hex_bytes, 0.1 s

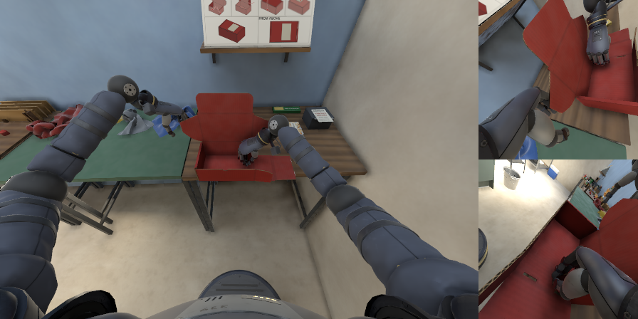R 36 540 455, 1 100 1, -100 1 2, 0, tips 14 40 122, 20 51 123, 5 51 124, -12 49 121, -27 51 109. L -240 401 507, -1 100 0, -73 0 -69, 38, tips 15 -20 124, 21 -73 126, 4 -74 126, -13 -74 121, -28 -75 109. Base. Head 1 49. Camera 1426, 0 75 66, 100 0 0

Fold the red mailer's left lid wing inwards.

800800800800800800FFF80080080080080080080080080080080080080080080089784F8068407E37659B4800800800800800800800800800800800800800800800800800800800800
